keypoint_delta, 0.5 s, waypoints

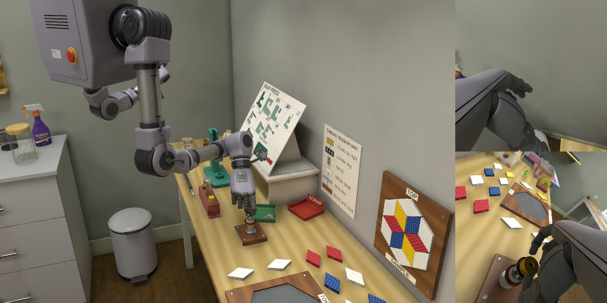R 39 677 1079, 0 100 0, 5 0 -100, 20, tips 16 22 108, 23 71 109, 5 44 75, -11 40 66, -27 37 59. L -385 479 1853, 20 92 33, 78 5 -62, 96, tips 15 12 123, 26 -105 124, 5 -106 125, -16 -106 122, -40 -102 103. Camera 779, -2 40 92, 100 4 0

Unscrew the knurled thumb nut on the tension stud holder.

R500500500500501494499501507t500504500i500495500m500500500r500500499l500500500
